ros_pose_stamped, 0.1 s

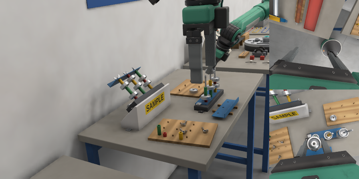R 558 -268 201, 46 -5 -89, -12 -99 -1, 47. L 391 579 453, 0 0 -100, 0 -100 0, 110. Base. Camera 264 1134 611, 43 -84 -32, -90 -43 -10
right_pose: {position: {x: 0.5579, y: -0.2675, z: 0.2012}, orientation: {x: 0.969, y: -0.058, z: 0.239, w: 0.011}}
right_gripper: {position: 0.0467}
left_pose: {position: {x: 0.3915, y: 0.5793, z: 0.4531}, orientation: {x: 1.000, y: 0.000, z: 0.000, w: 0.000}}
left_gripper: {position: 0.1100}
base: {forward: 0.0000, left: 0.0000, turn_left: 0.000}

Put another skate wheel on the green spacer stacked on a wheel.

right_pose: {position: {x: 0.5771, y: -0.2713, z: 0.1978}, orientation: {x: 0.969, y: -0.058, z: 0.240, w: 0.011}}
right_gripper: {position: 0.0368}
left_pose: {position: {x: 0.3922, y: 0.5796, z: 0.4528}, orientation: {x: 1.000, y: 0.000, z: 0.000, w: 0.000}}
base: {forward: 0.0002, left: 0.0000, turn_left: 0.000}
